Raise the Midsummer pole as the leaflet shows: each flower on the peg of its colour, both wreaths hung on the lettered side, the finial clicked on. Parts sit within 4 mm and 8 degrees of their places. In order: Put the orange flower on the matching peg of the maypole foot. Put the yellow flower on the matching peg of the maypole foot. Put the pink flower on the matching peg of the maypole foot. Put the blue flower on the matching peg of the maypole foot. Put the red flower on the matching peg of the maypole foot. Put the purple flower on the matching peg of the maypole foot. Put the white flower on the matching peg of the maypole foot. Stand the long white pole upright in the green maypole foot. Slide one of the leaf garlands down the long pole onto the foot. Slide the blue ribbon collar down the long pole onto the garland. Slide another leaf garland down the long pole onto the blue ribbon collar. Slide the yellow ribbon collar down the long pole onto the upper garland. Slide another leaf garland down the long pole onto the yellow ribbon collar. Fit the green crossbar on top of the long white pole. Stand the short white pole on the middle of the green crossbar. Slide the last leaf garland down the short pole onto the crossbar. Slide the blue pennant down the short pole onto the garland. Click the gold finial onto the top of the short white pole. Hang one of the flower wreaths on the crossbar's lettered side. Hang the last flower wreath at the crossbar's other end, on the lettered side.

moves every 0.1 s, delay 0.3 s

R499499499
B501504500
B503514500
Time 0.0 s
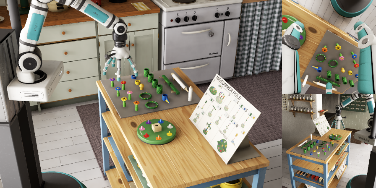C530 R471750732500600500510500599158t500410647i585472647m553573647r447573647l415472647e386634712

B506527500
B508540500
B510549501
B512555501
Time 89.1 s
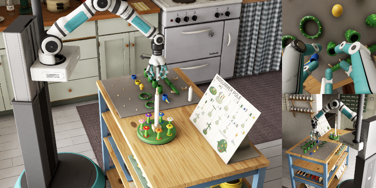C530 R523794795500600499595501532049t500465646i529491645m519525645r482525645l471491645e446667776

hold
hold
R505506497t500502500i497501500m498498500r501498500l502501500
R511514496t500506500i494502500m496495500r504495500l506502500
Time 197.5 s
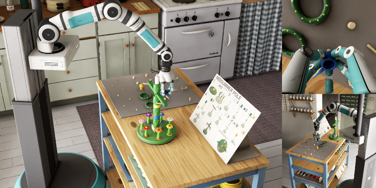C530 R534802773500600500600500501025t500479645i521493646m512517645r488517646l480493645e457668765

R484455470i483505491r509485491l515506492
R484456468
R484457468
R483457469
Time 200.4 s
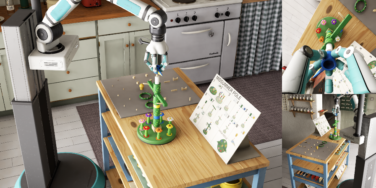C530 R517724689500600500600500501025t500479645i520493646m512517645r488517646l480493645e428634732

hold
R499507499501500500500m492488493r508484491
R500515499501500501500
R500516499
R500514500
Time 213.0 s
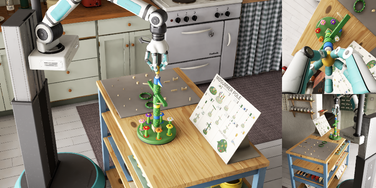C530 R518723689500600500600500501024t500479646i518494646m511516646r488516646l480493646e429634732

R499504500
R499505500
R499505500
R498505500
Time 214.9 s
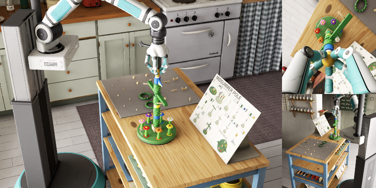C530 R518728690500600500600500501023t500480646i518494645m511515646r489516646l480494645e430635731

hold
Rt500515492
Rt500514493i483505490m489485490r511484490l518506490
R499501500t500506497i492503496m495493496r505493496l509503496
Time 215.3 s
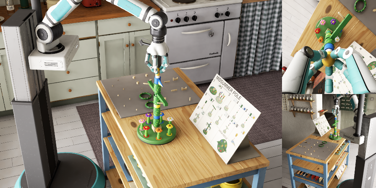C530 R518726690500600500600500501023t500479646i518494645m511516646r489516646l480494646e429635732

R499504500t500499500i500501500m500499500r501500500l500500501
R499504500i501500500m500501500r500501500l499500500
hold
Rt500500499i500500499m500500499r500500499l500500499
Rt500498499i501500499m501501499r499501499l499499499
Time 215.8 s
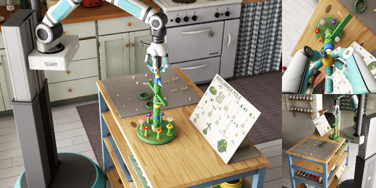C530 R518727689500600500600500501026t500478646i520494646m512516646r488518647l479493647e430635731

Rt500494500i506498500m504505500r496505500l495498500
Rt500490500i511496500m507509500r493509500l490496500
R498492500t500492501i510497501
R498481500i506498501r496505500l495498500
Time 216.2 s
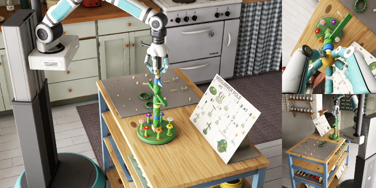C530 R518728689500600500600500501031t500475646i522493645m513519646r487519646l477493646e430635731

R499475500
R499476500
R499485500
R499494500
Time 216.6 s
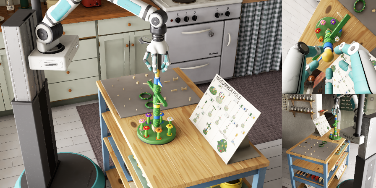C530 R518721689500600500600500501049t500467647i531490646m519526646r481527646l469490646e428634732

hold
hold
Rt500499501i502499501m501501501r499500501l498500501
Rt500489504i514495503m507509504r493509504l484495504
Rt500470505i537488504m518525505r482524505l460487504
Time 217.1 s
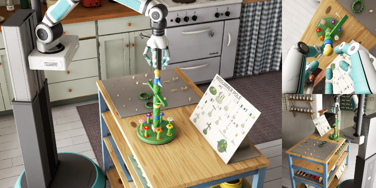C530 R518717690500600500600500501050t500467647i531490647m519526646r481527646l469490646e428633732

Rt500453501i561480494m526536502r475534502l436479492
Rt500456496i566479481m526536497r475535497l436479480
Ri546485479m518525495r482525495
Rt500487496
Ri508497492l491497493
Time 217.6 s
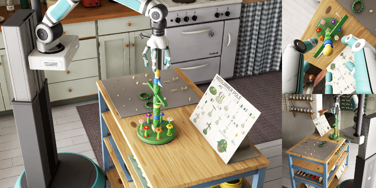C530 R518717690500600500600500501120t500429652i577475649m540554652r461554652l420474649e428633732

hold
Rt500500499
R498499503500501500500t500508500m499498499r501499499
R495500512500505500500t500511500m497495499r503496499
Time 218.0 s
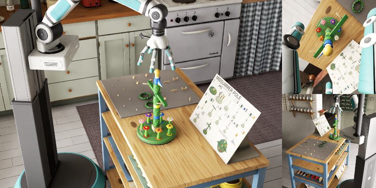C530 R518717690500600500600500501158t500410647i608465634m553572647r448572647l388464630e428633732

R492500523500509500500t500512501m495493500r505493500
R488501536500513500500t500509500m494493500r506492500
R486502546500517500500t500507500m494492500r506492500
R485502549500518500500t500505500m494491500r506491500
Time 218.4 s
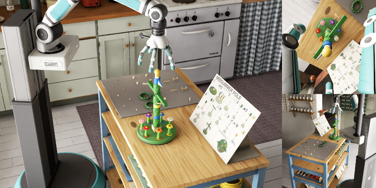C530 R517718693500600500600500496152t500419647i608465633m550569647r450569647l389464631e426631735

R485502549500518500500t500504500m494491500r506491500
R485502549500519500500t500505500m493491500r507491500
R485503548501519500500t500506500m493491500r507491500
R487506545501518500500t500507500m493491500r507491500
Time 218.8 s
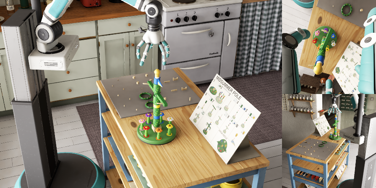C530 R512719713500600499596500470129t500428647i608465633m543559647r457559647l389464631e418624744

R489511540501518500500t500507500m493491500r507491500
R492518533501519500500t500507500m493490500r507491500
R495524525500519500500t500508500m493490500r507491500
R498532517500518500500t500508500m493490498r507490498
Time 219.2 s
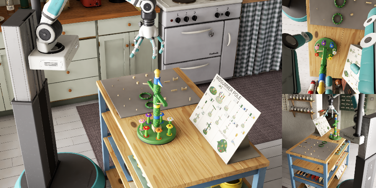C530 R507722735500600499583499444106t500435647i608465633m535548647r465548647l389464631e413621751

R501538511501518500500t500508500m493490494r507490494
R504543506501519500500t500509500m493491490r507490490
R505546502500519499500t500510499m494491488r506491488
R505547501500518499500t500511496m494492492r506492492
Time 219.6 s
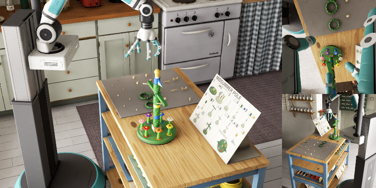C530 R506734745500600499564500423081t500445647i608465633m526536646r474537646l389464631e418623753

R505547501501518499500t500511492m494492496r506492496
R506547501500519499500t500511489m494491498r506491498
R506547501500519500500t500510490m496495499r504495499
R506548501500518499500t500510493m497496499r503496499
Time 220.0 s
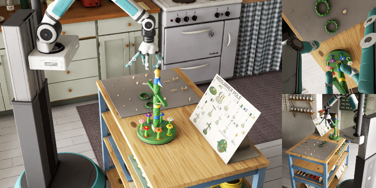C530 R509755747500600500539500408054t500457644i608465633m518525634r482525634l389464631e430631753

R505550501500517499500t500509497m498498500
R504552501500514499500t500507499r501498500
R503553500500510499500t500506500
R502551500500506499500t500502500r499500500
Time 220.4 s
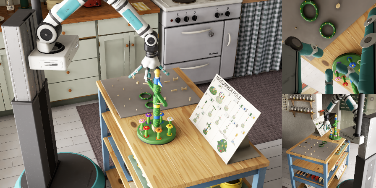C530 R512777747500600500511500401034t500471633i608465633m513518632r487518632l389464631e443643752

R500546499t500503499i504499496m499498499r501498499l499500499
R499535499t500502500i505499496m500499500r501500500
R499522499t500502499m499499499r501499499
R499509499t500500501i506498495m501501501r500501501l497499497
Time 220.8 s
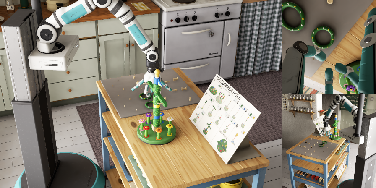C530 R514801748500600500497500400028t500477633i608465633m512517633r487517632l389464631e453658752

Ri503499497m500501500
Rt500500501
hold
hold
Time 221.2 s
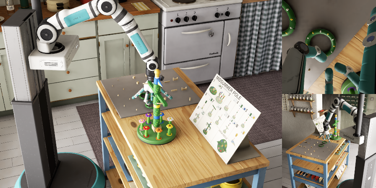C530 R514809748500600500497500400026t500479632i612464630m512517632r488517632l389464631e455663752

hold
hold
R499499499
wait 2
R499506499
R499513499
R499516499
R499516499
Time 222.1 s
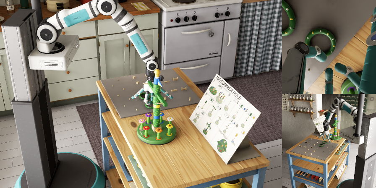C530 R514810748500600500497500400026t500479633i613464629m512517632r488517633l388464630e456664752

R498515499
R498513499501500500500
R499506500
R499501500
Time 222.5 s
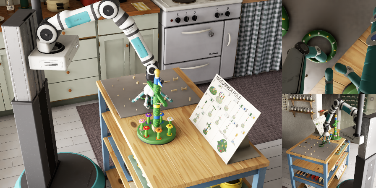C530 R514817747500600500497500400026t500479633i613464629m512517632r488517633l388464630e458670751

hold
R499499499
Rt500502500m500499501r501498500l499499499
Rt500505500m498496501r503496500
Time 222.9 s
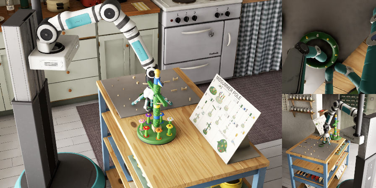C530 R514820748500600500497500400026t500479633i613464629m512517632r488517633l388464630e459671751

Rt500505500r503495500
Rt500505500m497495500r503495500l499500499
Rt500505499m496495499r503495499
Rt500505499m496495499r503495499
Rt500505500m496496500r503496500
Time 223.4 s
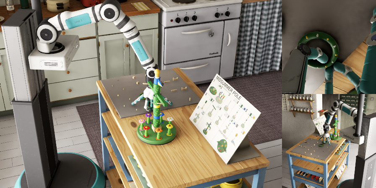C530 R514820747500600500497500400016t500484633i613464629m510513633r491513633l388463629e459671751

Rt500501499m500499499r501499499
Rt500502497i498501502m499498497r502498497l500500499
Rt500503496i494502505m498497496r502497496l503501503
Rt500504497l505502504
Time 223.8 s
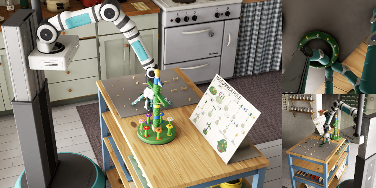C530 R514820747500600500497500400009t500487634i613464629m507510634r492510634l389464631e459671751

R499493499i494502505m498498498r502497498l505502504
R497488499i494502505m498498499l504501503
R487486499505500501500i494502505l506502504
R476485500510500503500i494502504l506502504
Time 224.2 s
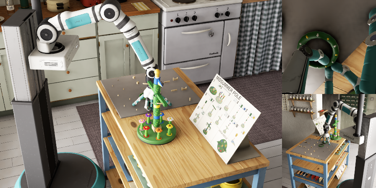C530 R514819747500600500497500400009t500487632i607465634m507510632r493510632l394466635e458670751

R466484499514500504500t500503498i494502504l506502504
R459483499516500504500i495501503m499497498l505502503
R455482498518501504500i495501503l505501503
R456481496518501503500
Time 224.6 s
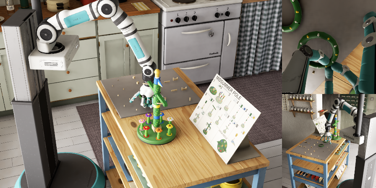C530 R504813748497599513497513401009t500488632i600468639m507510633r493510633l401468640e455663747

R461478490517501498500i497501502l503501502
R466475483516501493500
R473474477514502489500
R481475474511503486500
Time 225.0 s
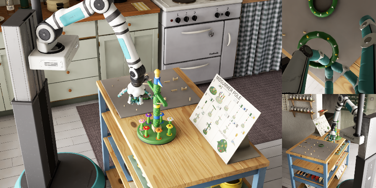C530 R486804748496592538496538407009t500488632i595469642m507510633r493510633l405469643e447653736

R485476473509504485500
R485476473509504485500
R485476473509503485500
R486476473508503485500
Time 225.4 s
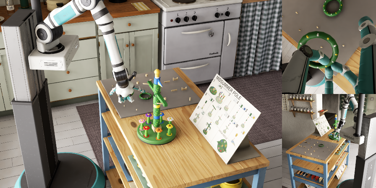C530 R477793737517583553502553415009t500488632i594469643m507510633r493510633l406470643e435645722

R489477471507504484500
R494478468506505484500
R502481463504505484500
R510484459502505484500
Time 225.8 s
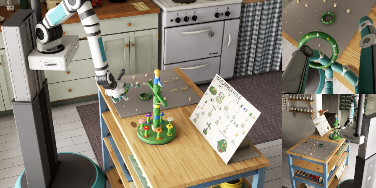C530 R471782725539570560511561422009t500488632i594469643m507510633r493510633l406470643e423642711

R517488456499506484500
R522490455497507485500
R524491456497507486500
R524492456497507486500
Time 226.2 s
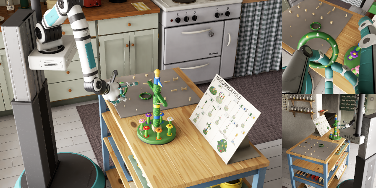C530 R475774707560556557520559421009t500488632i594469643m507510633r493510633l406470643e416645701

R524492455496507486500r501496498l500500499
R524491456496507486500
R523491456496507485500
R524491456496507485500
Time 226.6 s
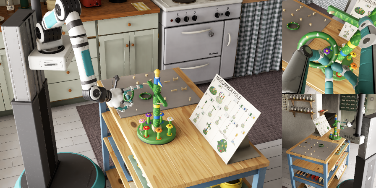C530 R486771686576545548523550416009t500488632i594469643m507510633r493510633l407470643e414651695

R524491456497508486500
R526492458497507486500
R531494465497505489500
R535496474498504494500
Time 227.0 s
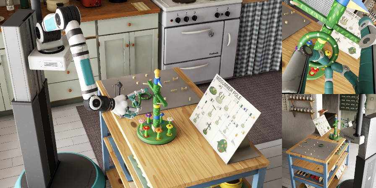C530 R497767665588530537524539411009t500488632i594469643m507510633r493510633l407470643e415661688

R531497485499503497500
R522498493
R511499498
hold
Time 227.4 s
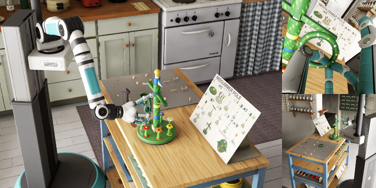C530 R511765652593521531523534409009t500488632i594469643m507510633r493510633l406470642e419672686

hold
hold
hold
hold
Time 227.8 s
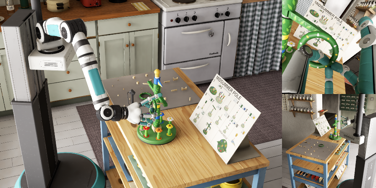C530 R514765651593521531523534409009t500488632i594469643m507510633r493510633l406470642e420673686

R500498502
R500498503
hold
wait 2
R507501504500499500500
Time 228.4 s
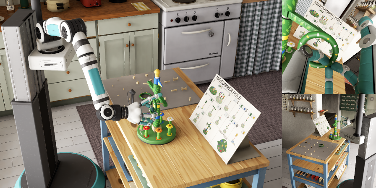C530 R514765651593521531523534409009t500488632i594469643m507510633r493510633l406470642e421673686

R515503507500498500500
R517503508
R516502508
R511504506
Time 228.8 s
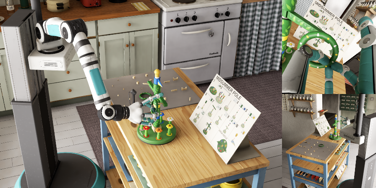C530 R518766652592521532524534409009t500488632i594469643m507510633r493510633l406470642e423675687

R508506505
hold
hold
hold
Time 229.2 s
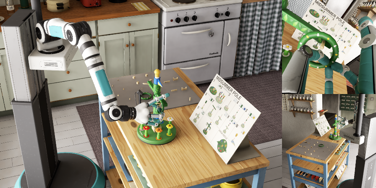C530 R524768655592521532524534409009t500488632i594469643m507510633r493510633l406470642e426678688

R499499501
Rt500502499r501497498
Rt500501499m500499499r500499499
R499500501t500499500m500501500r500501500
Rm501501500
Rt500499500m501501500r499501500
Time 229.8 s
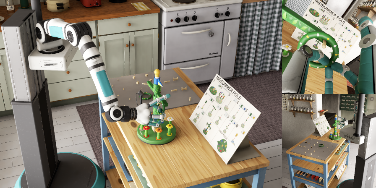C530 R524768655592521532524534409009t500487632i594469643m507510633r493510633l406470642e426678688

Rt500499500m501501500r499501500
Rt500497500m502503500r498503500
Rt500493500i508498495m504506500r496506500l492497496
R498498500t500493500i512496492m504506500r495506500l487496492
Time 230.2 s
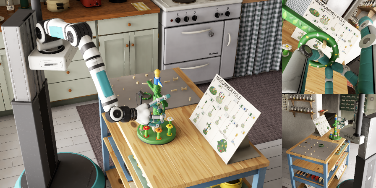C530 R524769655592521532524534409011t500486632i594469643m508511633r492511633l406470642e426678688

R490498498i514495490l486495490
R481498495i510497492r498502500l489497492
R476498492i507498494l492498494
R473498491l496499496
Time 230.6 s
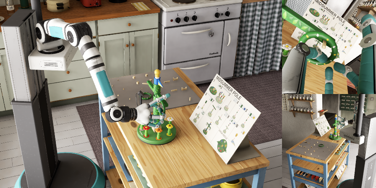C530 R523769654592521532524534409025t500479632i603467638m512516632r488516633l398467638e425678688

R466497490500499500500i504499496
R459496492500499501500l499499498
R458495509501497506500l496498496
R463496528503495511500l496499496
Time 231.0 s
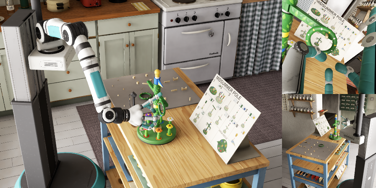C530 R512768651592521532524534409027t500478632i611464631m513518633r487517633l389464631e419675684

R471497543504493514500i502499498l496499496
R478498551504492515500l497499497
R481499553503492515500
R481500553503492516500i504499496
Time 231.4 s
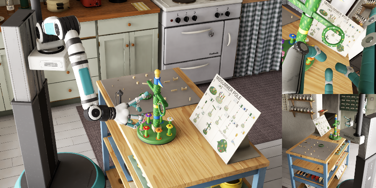C530 R495767657588530537524539411027t500478632i610465632m513518633r487517633l390464632e413663686

R480499552504492516500
R480499553504492516500
R481499553504492516500
R481500553504493516500
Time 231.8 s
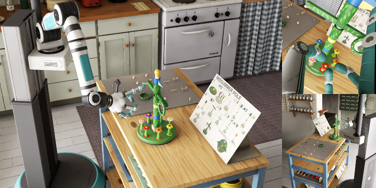C530 R487768681575546548523550417027t500478632i610464632m513518633r487517633l389464631e413650695

R484503553502493517500
R488506554500493517500
R494511553497494517500
R498515551495494517500
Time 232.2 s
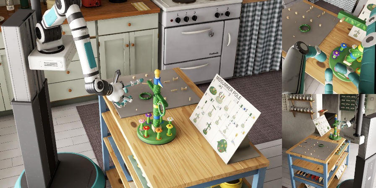C530 R479769704557558558518560422027t500478632i610465632m513518633r487517633l389464631e416640706

R502517548493495517500
R505519545491496516500
R506520545491496516500
R506520545491496516500
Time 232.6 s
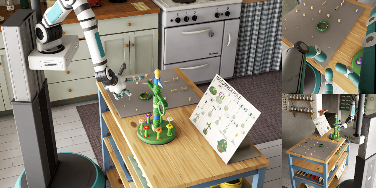C530 R477775727534573559509560421027t500478632i610465632m513518633r487517633l389464631e424637719

R507520545491496516500
R509521544490496515500
R515524542487497511500
R521526539485499507500
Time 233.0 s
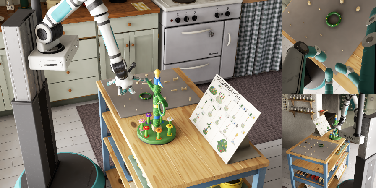C530 R480785747510586550500550414027t500478632i610465632m513518633r487517633l389464631e435639734

R526526533483500502500
R529525526482500498500
R530524521482500496500
R528522518484500495500
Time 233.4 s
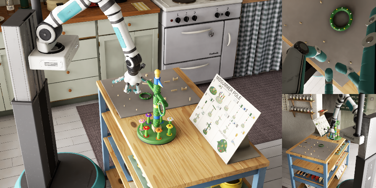C530 R488796764494595531497531405027t500478632i610465632m513518633r487517633l389464631e446648752

R522516514487501495500
R514511509491501496500
R507505503
R501500500499500499500
